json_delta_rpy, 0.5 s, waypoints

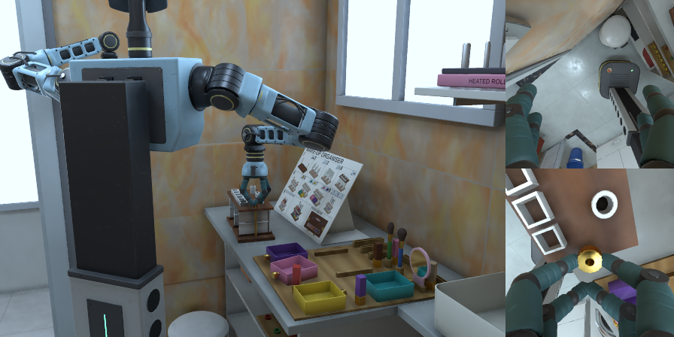R 372 -192 147, -9 -2 -100, 24 -97 0, 19, tips 18 -17 130, 19 18 130, -19 2 129, -19 -7 129. L 353 336 450, 0 0 -100, 0 -100 0, 112, tips 19 66 131, 19 -66 131, -19 -66 131, -19 66 131. Base. Camera -952 -696 568, 91 35 -21, 36 -93 -1

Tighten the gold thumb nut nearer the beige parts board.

{"right": {"position": {"x": -0.5, "y": 5.6, "z": 0.7}, "rotation": {"roll": 0.3, "pitch": 0.1, "yaw": -16.7}, "grip": 0.04, "thumb": {"thumb_x": 0.3, "thumb_y": 27.0, "thumb_z": -15.0}, "index": {"index_x": 0.0, "index_y": -41.3, "index_z": -28.4}, "middle": {"middle_x": 0.0, "middle_y": -35.5, "middle_z": -31.6}, "ring": {"ring_x": 0.0, "ring_y": 36.4, "ring_z": -28.7}}, "left": {"position": {"x": -0.2, "y": -0.5, "z": 0.2}, "rotation": {"roll": 0.0, "pitch": -0.1, "yaw": 0.0}}}
